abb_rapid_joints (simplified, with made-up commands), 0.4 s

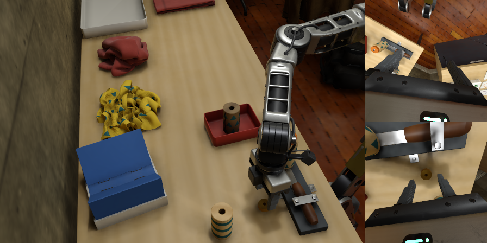R joints 93 9 -101 59 -82 83 -119, 547 -43 58, 0 0 -100, 19 98 0, 54. L joints 152 40 -109 107 -40 100 -116, 306 153 352, 0 0 -100, 0 100 0, 110. Torso joints 355. Base. Camera 917 348 846, -28 -65 -71, -88 46 -7
T_ROB_R: MoveAbsJ [93.0,8.8,-100.9,59.3,-82.2,82.5,-119.4], v10, fine, tool0;
T_ROB_R: g_MoveTo 53.7;
T_ROB_L: MoveAbsJ [151.8,40.1,-108.8,107.3,-39.7,99.5,-116.3], v10, fine, tool0;
T_ROB_L: g_MoveTo 110.0;
Set_torso [355.5];
Set_base [0.0,0.0,0.0];

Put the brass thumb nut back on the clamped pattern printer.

T_ROB_R: MoveAbsJ [92.8,8.9,-101.0,59.6,-82.4,82.2,-119.2], v10, fine, tool0;
Set_base [-0.2,0.0,0.0];
